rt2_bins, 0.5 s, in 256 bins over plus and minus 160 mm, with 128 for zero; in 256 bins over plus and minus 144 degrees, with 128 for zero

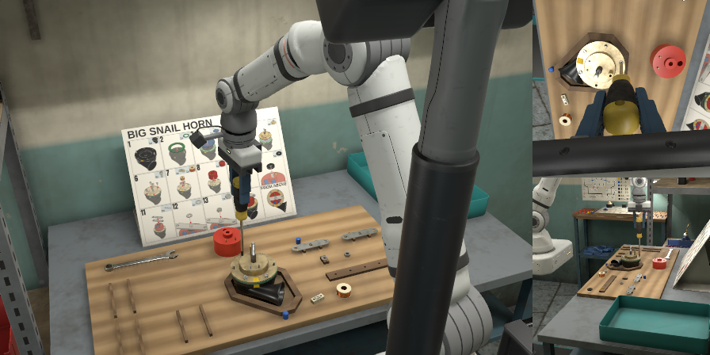R 560 135 1095, 0 2 -100, 99 15 0, 31. Base. Camera -400 420 1704, 82 -29 -50, -34 -94 -1

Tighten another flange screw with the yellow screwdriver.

0 128 129 129 128 128 74 205 128 128 128
